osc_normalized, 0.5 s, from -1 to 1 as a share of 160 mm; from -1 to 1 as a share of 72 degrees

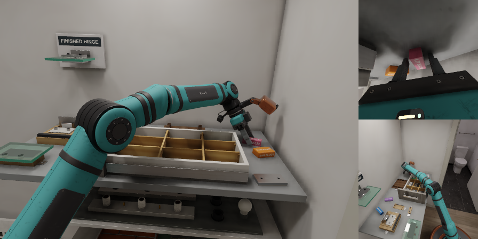R 774 -671 18, -18 -53 -83, 95 -31 -1, 51. Base. Camera -139 -471 398, 94 11 -32, 13 -99 3

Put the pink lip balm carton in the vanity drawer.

[-0.009, 0.004, 0.044, 0.000, 0.000, 0.000, 0.57, 0.000, 0.000, 0.000]
